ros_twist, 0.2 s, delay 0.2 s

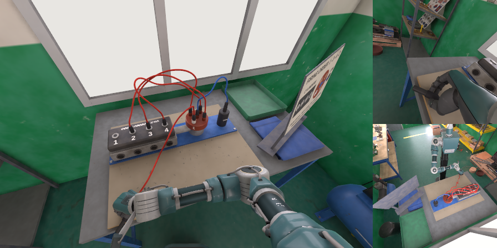R 252 226 32, -15 11 -98, 49 87 2, 13, tips 14 32 124, 24 60 125, 7 61 125, -10 42 56, -22 42 51. Base. Camera 132 -2 680, 67 0 -74, -1 -100 0

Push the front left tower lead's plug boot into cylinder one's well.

twist: {linear: {x: 0.031, y: 0.014, z: 0.078}, angular: {x: -0.16, y: -0.45, z: 0.10}}
gripper: {position: 0.000}
thumb: {thumb_x: 0.000, thumb_y: 0.000, thumb_z: 0.000}
index: {index_x: 0.000, index_y: 0.000, index_z: 0.000}
middle: {middle_x: 0.000, middle_y: 0.000, middle_z: 0.000}
ring: {ring_x: 0.000, ring_y: 0.000, ring_z: 0.000}
little: {little_x: 0.000, little_y: 0.000, little_z: 0.000}
cmd_vel: {linear: {x: 0.000, y: 0.000}, angular: {z: 0.00}}
